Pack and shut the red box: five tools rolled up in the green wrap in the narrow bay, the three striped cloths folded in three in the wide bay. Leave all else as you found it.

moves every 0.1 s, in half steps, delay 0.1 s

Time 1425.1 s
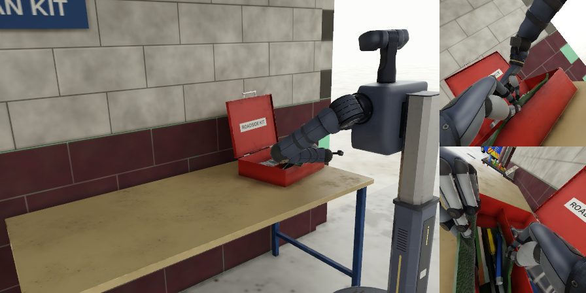C515 R602648742479596484406475477000t515539625i516553626m507545563r490543556l478542551e704595724 L616641719485571569515570431000t517463626i517449626m506455562r490457556l478458551e563606623

R512504488495494492500
R513506487493492491500
R515506486493490491500
R514508488493490491500
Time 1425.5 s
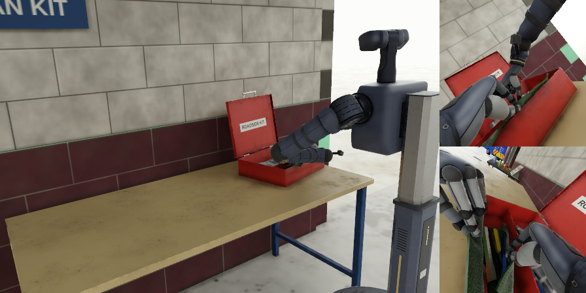C515 R605649739485597479406480473000t515539625i516553626m507545563r490543556l478542551e704595724 L616641719485571569515570431000t517463626i517449626m506455562r490457556l478458551e563606623

R512512488493490491500
R512514488493490491500
R512516488495492492500
R509516489495492492500e484496500
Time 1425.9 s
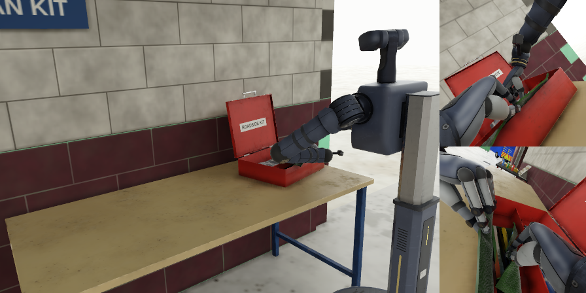C515 R608652737492596474407484467000t515539625i516553626m507545563r490543556l478542551e701595724 L616641720485571569515570431000t517463626i517449626m506455562r490457556l478458551e563606623

R511518490496490491500
R510518492496490491500
R507518492497490493500
R505516491497492493500
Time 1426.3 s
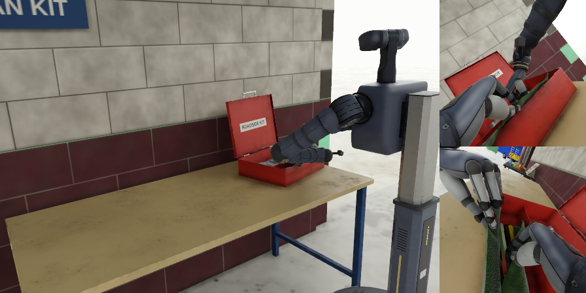C515 R610656735500596471409488461000t515539625i516553626m507545563r490543556l478542551e697595723 L616641720485571569515570431000t517463626i517449626m506455562r490457556l478458551e563606623

R506512494499494495500
R505508496499496497500
hold
hold
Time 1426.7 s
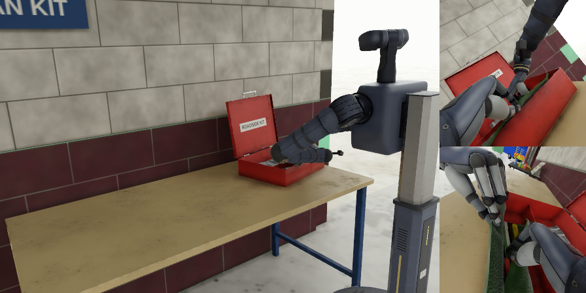C515 R611658734504595470410490458000t515539625i516553626m507545563r490543556l478542551e694595722 L616641719485571569515570431000t517463626i517449626m506455562r490457556l478458551e563606623

R500500500
hold
L501500498t501472489i505526488
L504502498t502465484i507532482
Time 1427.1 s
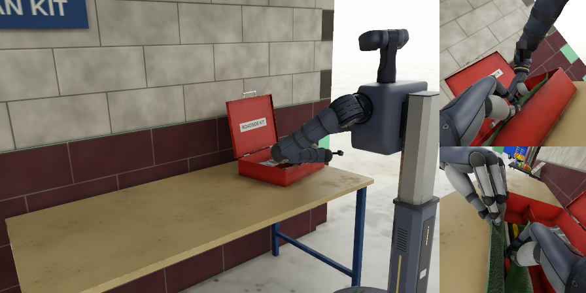C515 R611659734504595470410490458000t515539625i516553626m507545563r490543556l478542551e694595722 L616641720485571569515570431000t517463626i517449626m506455562r490457556l478458551e563606623

L506504494t502464483i507533481
L506506494
L506506494t502465483
L505504496t501475489i505523489m500501503r500501502l500501501
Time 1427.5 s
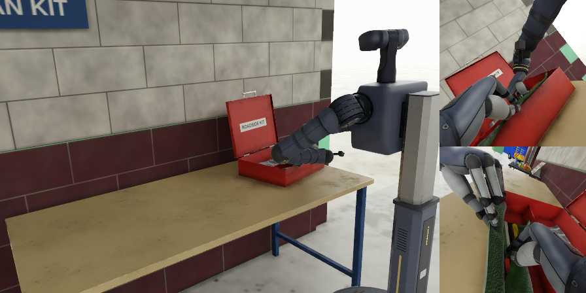C515 R611659734504595470410490458000t515539625i516553626m507545563r490543556l478542551e694595722 L617643719485571569515570431000t517462626i517449626m506455562r490457556l478458551e563607623

Lt499495496i500499499m500502507r500501503l500501503
Lt498509499i498485501m500501506r500502508l501503506
Lt498511499i498483500m500501508r500501505l501502507
Lt499512500i499487499m500500506
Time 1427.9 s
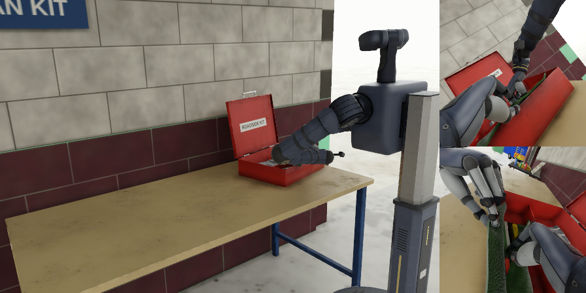C515 R611659734504595470410490458000t515539625i516553626m507545563r490543556l478542551e694595722 L618643718485571569515570431002t516465624i515440626m507456569r490459562l478461556e564608622

Lt500505500i500496499m500500503r500500502
Li500501500m500500501
Lr500500502
Lr500500502
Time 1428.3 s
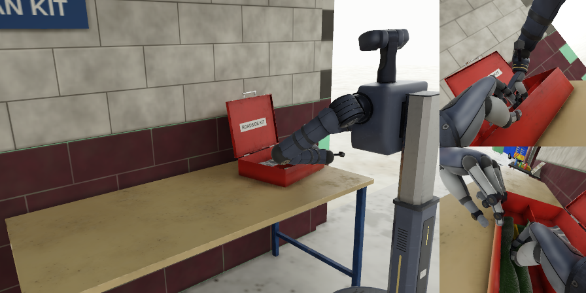C515 R611659734504595470410490458000t515539625i516553626m507545563r490543556l478542551e694595722 L618643718485571569515570431014t515473624i515433625m507457574r490460564l479461559e564608622

hold
hold
hold
hold
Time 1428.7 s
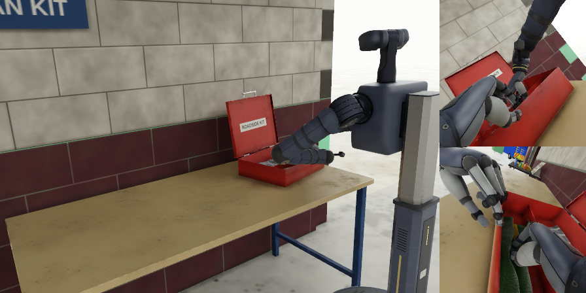C515 R611659734504595470410490458000t515539625i516553626m507545563r490543556l478542551e694595722 L618643718485571569515570431013t515473624i515433626m507457574r490460566l479461559e564608622

hold
hold
hold
hold
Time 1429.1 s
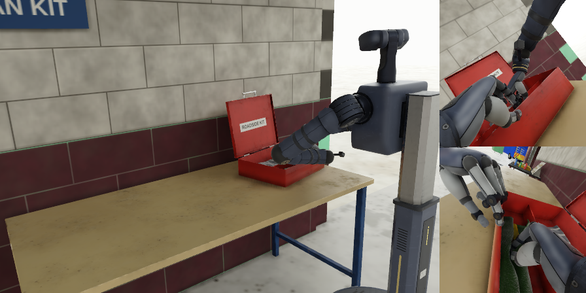C515 R611659734504595470410490458000t515539625i516553626m507545563r490543556l478542551e694595722 L618643718485571569515570431013t515473624i515433626m507457574r490460566l479461559e564608622

hold
L491488492496506500500
L477478484491510499500
L460472481489512498500e446450473
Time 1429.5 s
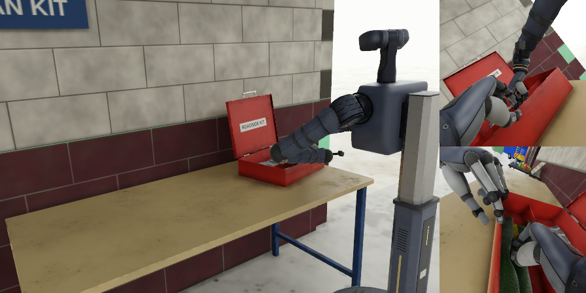C515 R611659734504595470410490458000t515539625i516553626m507545563r490543556l478542551e694595722 L616641717487573568513569429013t515473624i515433626m507457574r490460566l479461559e562606622

L449474479488516497500e442438468
L442480484485514498500
L440490492485512498500
L437496497485510498500
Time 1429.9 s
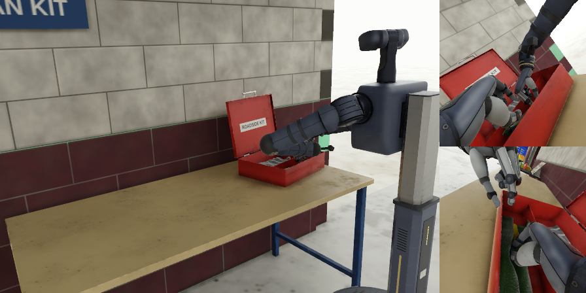C515 R611659734504595470410490458000t515539625i516553626m507545563r490543556l478542551e694595722 L605637713494579561506561421013t515473624i515433626m507457574r490460566l479461559e550595615

L436500499484510500500
L442510507487510499500e478456487
L450520517488508500500
L460530528490506501500
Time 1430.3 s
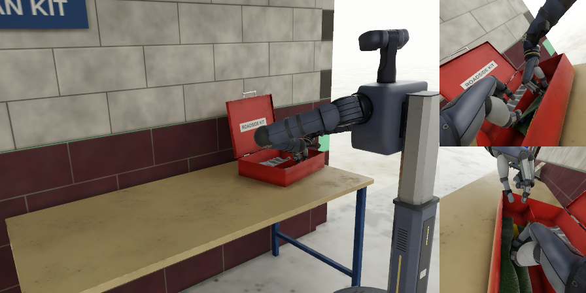C515 R611659733504595470410490458000t515539625i516553626m507545563r490543556l478542551e694595722 L592639714499585553500553415013t515473624i515433626m507457574r490460566l479461559e544585609

L468536534491504499500
L472538532494504499500
L474534529495504501500
L481526521495502501500
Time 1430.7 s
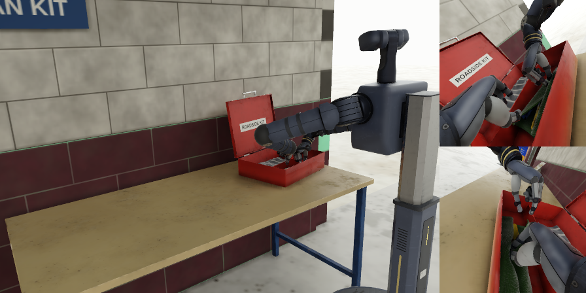C515 R611659734504595470410490458000t515539625i516553626m507545563r490543556l478542551e694595722 L585647721501588547497547412013t515473624i515433626m507457574r490460566l479461559e545584613

L489516514
L496508507
L499502502500500500500
hold
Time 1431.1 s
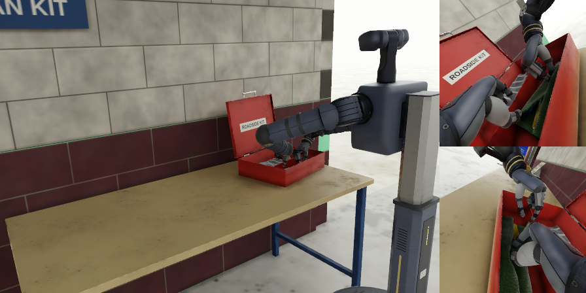C515 R611659734504595470410490458000t515539625i516553626m507545563r490543556l478542551e694595722 L583650723501589545497545411013t515473624i515433626m507457574r490460566l479461559e546585616

hold
hold
L499508506
L498518511503500499500
L499524513504500500500e512526503
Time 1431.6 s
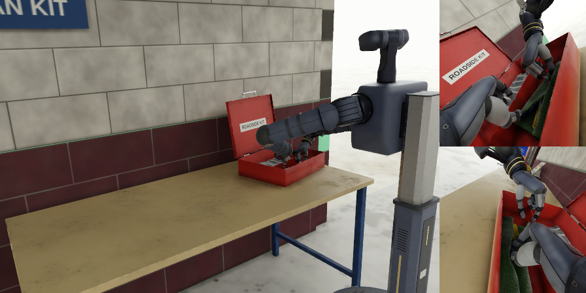C515 R611659734504595470410490458000t515539625i516553626m507545563r490543556l478542551e694595722 L583651724501589546497546411013t515473624i515433626m507457574r490460566l479461559e546585616

L498524511504500500500e513524505
L498524508e512524503
L500526504
L500526504
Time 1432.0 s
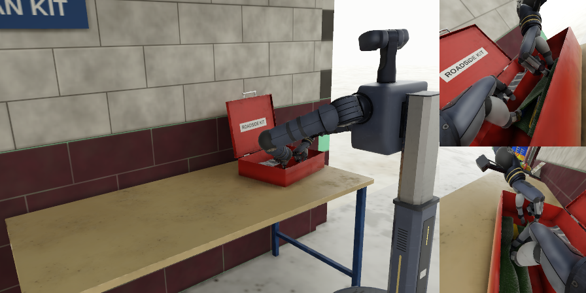C515 R611659734504595470410490458000t515539625i516553626m507545563r490543556l478542551e694595722 L582656727501588548497548412013t515473624i515433626m507457574r490460566l479461559e549591617

L500522504t500497500i500503500
L501514505t500496499i501506498r500500499
L501506510t500498500i500502500r499500500
L502500513t500496499i500505499
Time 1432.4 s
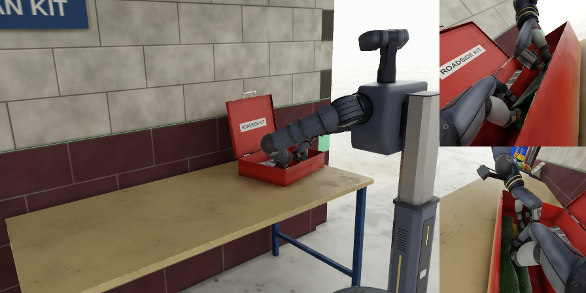C515 R611659734504595470410490458000t515539625i516553626m507545563r490543556l478542551e694595722 L582660728501588548497548412008t515470624i516438625m507457574r490460566l479461559e552595617

L502500513t500490497i501510497m500500497r500500497l500499498
L502498513t500499500i500501500m500499500r501500500l501500500
L501496510t500504502i499494502r500500501l500500501
L501496505i499493502
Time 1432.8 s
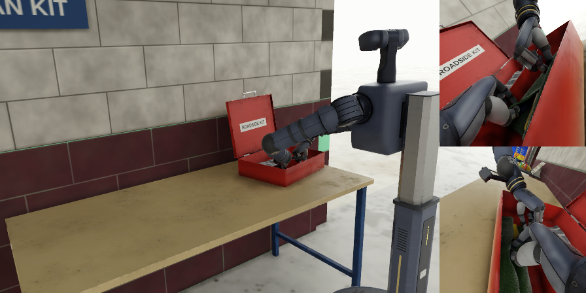C515 R611659734504595470410490458000t515539625i516553626m507545563r490543556l478542551e694595722 L583660731501588548497548412002t515466623i516441624m507456573r490460565l479461559e553595620

hold
hold
Ll501500500
Lt500494500i500504500
Lt500493500
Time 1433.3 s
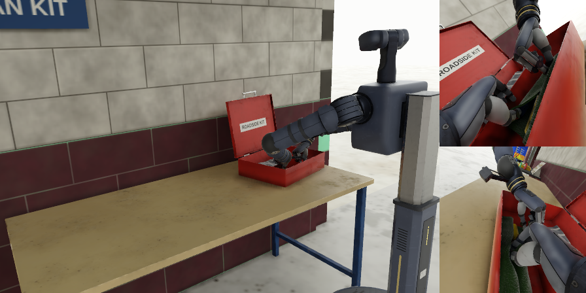C515 R611659734504595470410490458000t515539625i516553626m507545563r490543556l478542551e694595722 L583660731501588548497548412009t515471625i515437625m507456574r490460566l478461560e553595620

Lt500493499i501505500
Lt500494499i501505500
Lt500495500i501505500
Li500505500
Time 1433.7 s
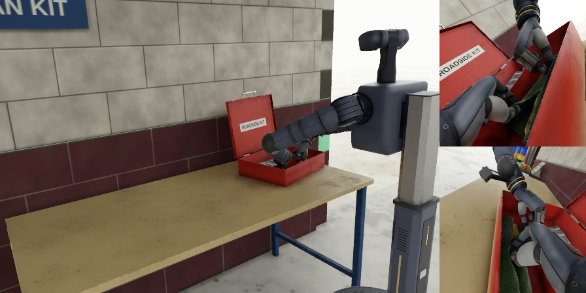C515 R611659734504595470410490458000t515539625i516553626m507545563r490543556l478542551e694595722 L583660731501588548497548412000t515463624i516442626m507456574r490460566l479461560e553595620

Lt499496500i500505500
Lt500494500i501506499
Lt500492499i501508498
Lt500493499i501506498
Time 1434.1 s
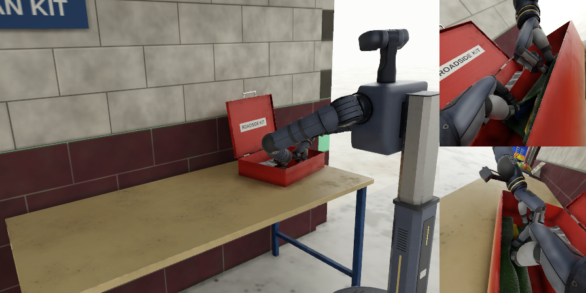C515 R611659734504595470410490458000t515539625i516553626m507545563r490543556l478542551e694595722 L583660731501588548497548412000t515461626i516445627m507456574r490460566l479461560e553595620

Lt501490496i502512496m500501499r500500499l500500499
Lt501483493i503518493m500500497r500500497l500500497
Lt502478491i504521491m500500497l501500497
Lm500500497r500500497
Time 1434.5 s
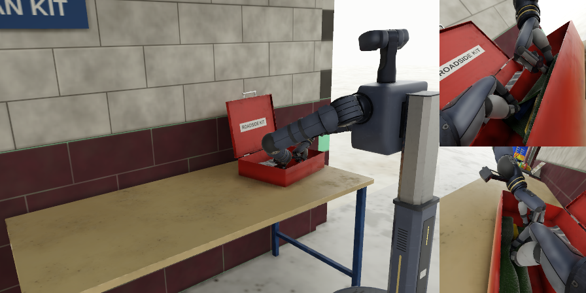C515 R611659734504595470410490458000t515539625i516553626m507545563r490543556l478542551e694595722 L583660731501588548497548412000t515462626i516448626m507456573r490460565l479461558e553595620

Lm500500497r500500497l501499498
Lm500500497l501500498
Lm500500497r500500497l500500498
Lm500500497l500500498
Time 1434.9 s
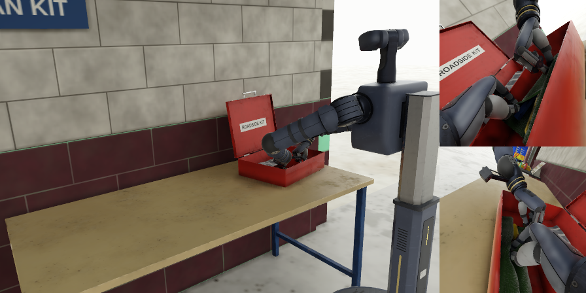C515 R611659734504595470410490458000t515539625i516553626m507545563r490543556l478542551e694595722 L583660731501588548497548412000t515460625i516446626m507456568r490460561l479461555e553595620

Lm500500497r500499497l500500498
Lm500500497l500499498
Lm500500497r500499498
Lm500499498r500499498l500499499
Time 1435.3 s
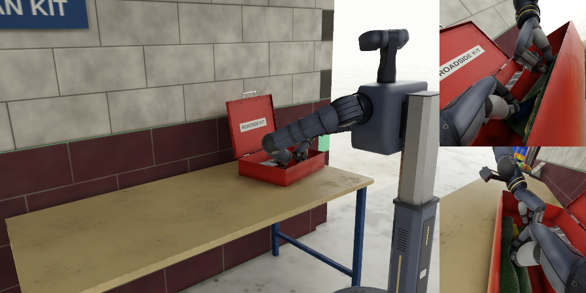C515 R611659734504595470410490458000t515539625i516553626m507545563r490543556l478542551e694595722 L583660731501588548497548412000t515460625i516446626m507456564r490459558l478460552e553595620

L499496497498502499500l500499499
L501492494497504498500r500499499
L502486492494506499500r500499499l500499499
L503484490492508498500
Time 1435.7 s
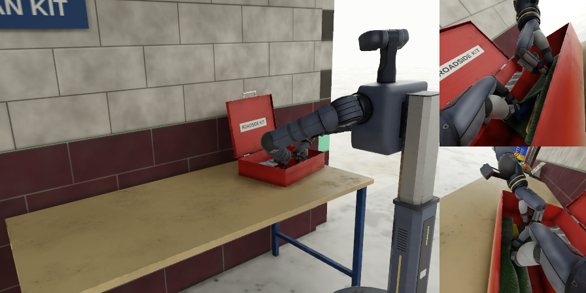C515 R611659734504595470410490458000t515539625i516553626m507545563r490543556l478542551e694595722 L583659730503589546495546411000t515460625i516446626m507455563r490458556l478459551e552593620

L503484490490510497500
L504486489489510496500
L504484489489510496500
L505486487489512498500
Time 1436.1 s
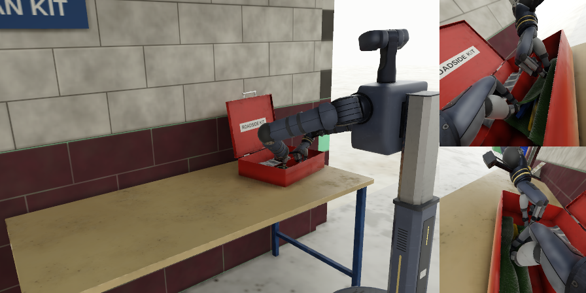C515 R611659734504595470410490458000t515539625i516553626m507545563r490543556l478542551e694595722 L584656728508592539490540409000t516461625i516447626m507455563r490458556l478458551e549584623

L504488489489512498500
L503488490490510497500
L502490492494506499500
L503494495496504500500
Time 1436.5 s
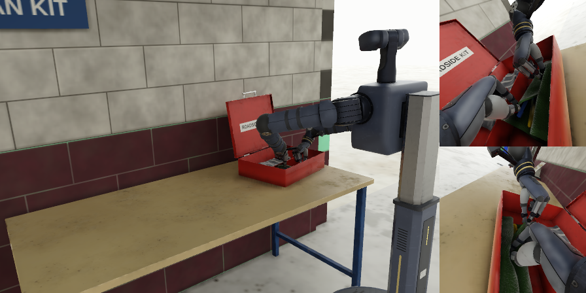C515 R611659734504595470410490458000t515539625i516553626m507545563r490543556l478542551e694595722 L585653725513594532483534407000t516461625i516447626m507455563r490458556l478458551e548575625

hold
L501500498498502499500
hold
L500498500
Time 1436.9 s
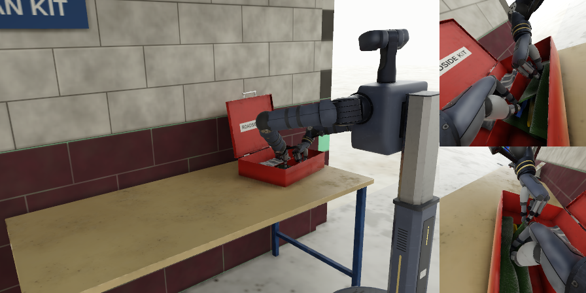C515 R611659734504595470410490458000t515539625i516553626m507545563r490543556l478542551e694595722 L585653725514594530482532407000t516461625i516447626m507455563r490458556l478458551e548572626

hold
L501498498
L503496495498502499500
L502494492497504498500
L502492492497504498500
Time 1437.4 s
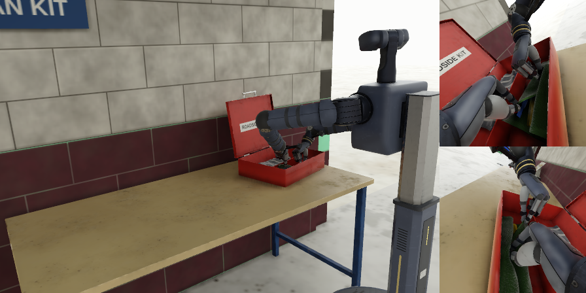C515 R611659734504595470410490458000t515539625i516553626m507545563r490543556l478542551e694595722 L586652724514595529481532407000t516461625i516447626m507455563r490458556l478458551e547571626

L503492490497504498500i504520492
L503492490495504497500
L503492490495504497500
L504492493496504500500
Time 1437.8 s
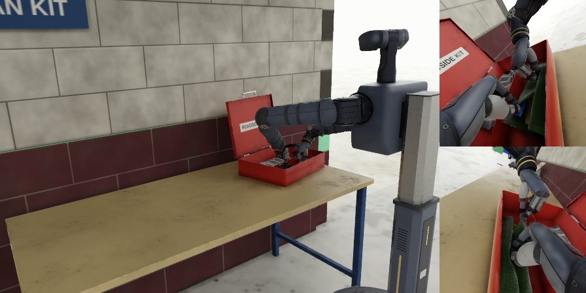C515 R611659734504595470410490458000t515539625i516553626m507545563r490543556l478542551e694595722 L586651722517595526479529407000t516461626i516448626m507455563r490458556l478458551e547568627

L501496494
L502496497498502499500
L499498497
hold
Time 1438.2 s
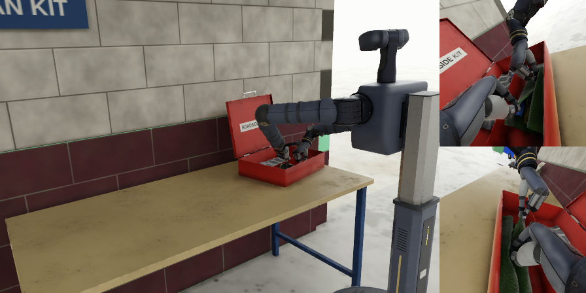C515 R611659734504595470410490458000t515539625i516553626m507545563r490543556l478542551e694595722 L587650721518595524477527407000t516461626i516448626m507455563r490458556l478458551e547565627

hold
hold
L500504500500502500500
L498510499498504499500
L497514501496504500500
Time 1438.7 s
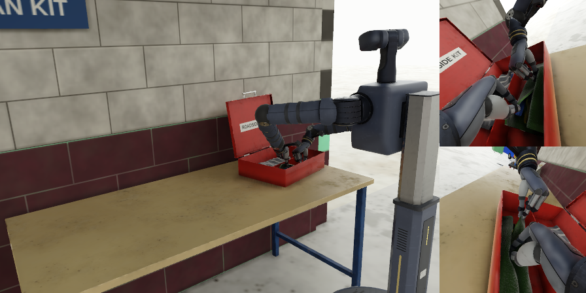C515 R611659734504595470410490458000t515539625i516553626m507545563r490543556l478542551e694595722 L587651721518596523476527407000t516461626i516448626m507455563r490458556l478458551e547565627

L497516501494504499500
L497518501494506499500
L498520496492506498500
L499518495493506496500
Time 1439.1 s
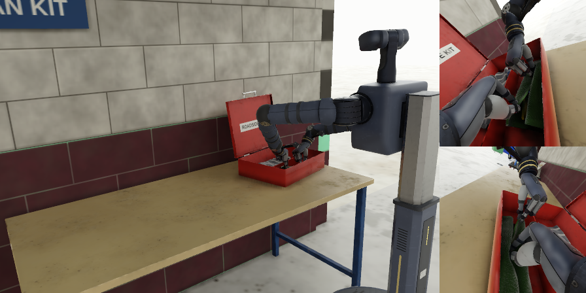C515 R611659734504595470410490458000t515539625i516553626m507545563r490543556l478542551e694595722 L586655721520596518473523407000t516462626i516448626m507455563r490458556l478458551e549565630

L500516496495506497500
L502516492494508499500
L502516492492508498500
L505512491493506496500
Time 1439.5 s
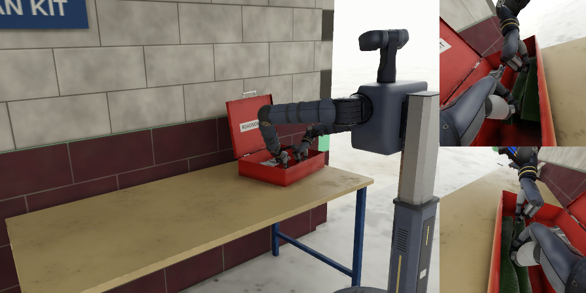C515 R611659734504595470410490458000t515539625i516553626m507545563r490543556l478542551e694595722 L586658719523597512469519407000t516461626i516448626m507455563r490458556l478458551e550566632

L507510488494506499500
L510504487496508500500
L509502489496508500500
L505502491
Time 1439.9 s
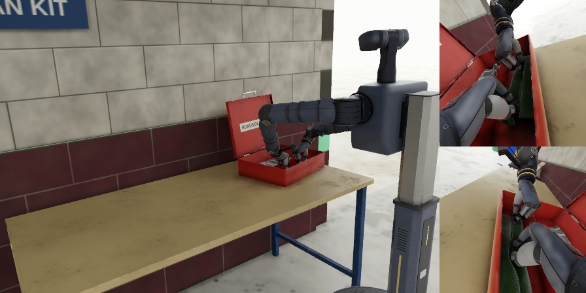C515 R611659734504595470410490458000t515539625i516553626m507545563r490543556l478542551e694595722 L588660717525597507464516408000t516461626i516448626m507455563r490458556l478458551e551566634

L503502495498502499500
hold
L501500498
hold
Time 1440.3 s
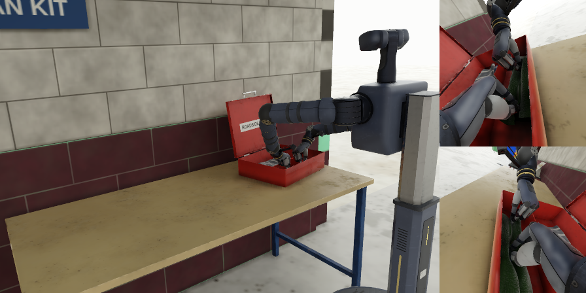C515 R611659734504595470410490458000t515539625i516553626m507545563r490543556l478542551e694595722 L589660716525597505463515408000t516461626i516448626m507455563r490458556l478458551e552565635

hold
Rt502521492
Rt501513495i502488495m500499503r500499502l500499501
Rt500499498i500503499m500498507r500499503l501498503
Rt500489499i499513500m500499507r500498508l501498505
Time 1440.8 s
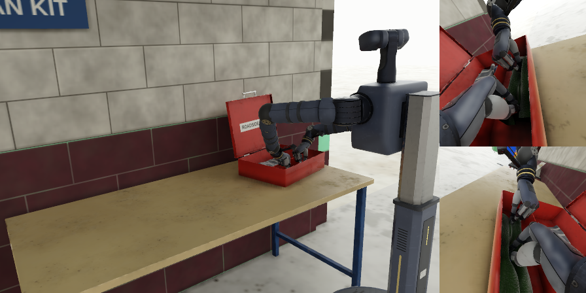C515 R611659734504595470410490458000t515539625i516554626m507544565r490542557l478541552e694595722 L589660716525597505463515408000t516461626i516448626m507455563r490458556l478458551e552565635

Rt500488500i498514500m500500505r500499505
Rt500489500i499510500
Rt500496500m500500502r500500502l500500502
Ri500500499m499500502
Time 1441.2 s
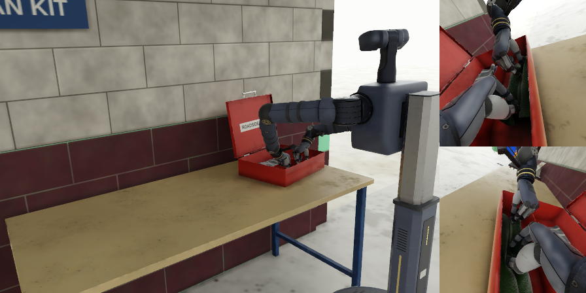C515 R611659734504595470410490458013t515527624i515567626m507544571r490541563l479540556e694595722 L589660716525597505463515408000t516461626i516448626m507455563r490458556l478458551e552565635

Ri500499500m499500502r500500502l500500502
Rm500500502r500500502
R500498500l501500501
R499492502500498500500l501500501
R498484503501496498500
